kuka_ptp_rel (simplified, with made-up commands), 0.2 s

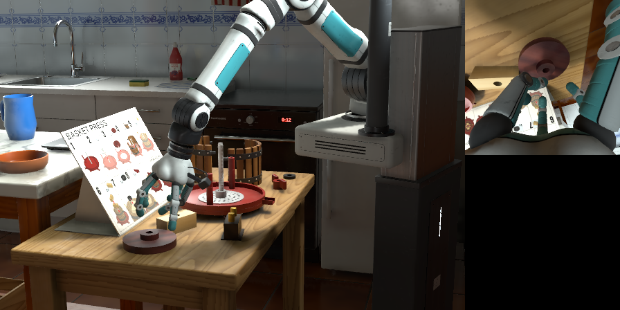R joints -70 41 99 -22 27 51, 315 566 84, 25 18 -95, 76 57 31, 62, tips 0 3 139, 111 -36 130, 33 46 147, -33 46 147, -25 -9 108. Torso joints 678. Base. Camera -782 1650 578, 61 -76 -23, -78 -62 -2

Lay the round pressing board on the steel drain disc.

PTP_REL {A1 0.09, A2 1.80, A3 -0.34, A4 -0.73, A5 -1.53, A6 0.88}
GRIP(61.9)
